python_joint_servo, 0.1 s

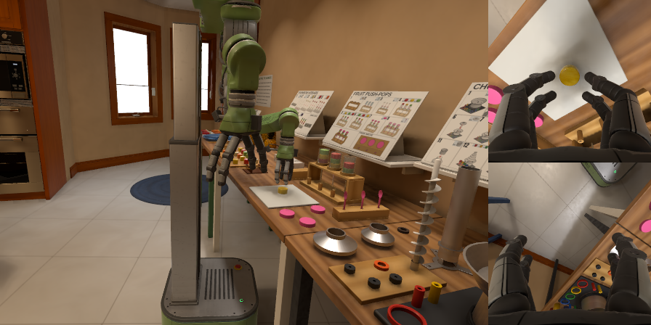R joints 92 -18 79 54 113 156 -23, 67 -603 237, 0 0 -100, 71 70 0, 126, tips 18 -74 147, 18 74 147, -18 74 147, -18 -74 147. L joints -56 -3 22 86 132 131 71, 298 -120 71, 0 0 -100, 45 89 0, 44, tips 18 30 146, 18 -30 146, -18 -30 147, -18 30 147. Torso joints 793. Base. Camera 18 -1222 415, 9 97 -24, 100 -8 5
right.servo_j([1.606, -0.308, 1.379, 0.950, 1.975, 2.724, -0.410])
right.gripper.move(0.126)
right.move_thumb(0.018, -0.074, 0.147)
right.move_index(0.018, 0.074, 0.147)
right.move_middle(-0.018, 0.074, 0.147)
right.move_ring(-0.018, -0.074, 0.147)
left.servo_j([-0.970, -0.056, 0.377, 1.498, 2.309, 2.287, 1.242])
left.gripper.move(0.044)
left.move_thumb(0.018, 0.030, 0.146)
left.move_index(0.018, -0.030, 0.146)
left.move_middle(-0.018, -0.030, 0.147)
left.move_ring(-0.018, 0.030, 0.147)
torso.move(0.793)
base.move(0.000, 0.000, 0.000)

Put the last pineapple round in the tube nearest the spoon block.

left.servo_j([-0.969, -0.055, 0.374, 1.498, 2.316, 2.279, 1.247])
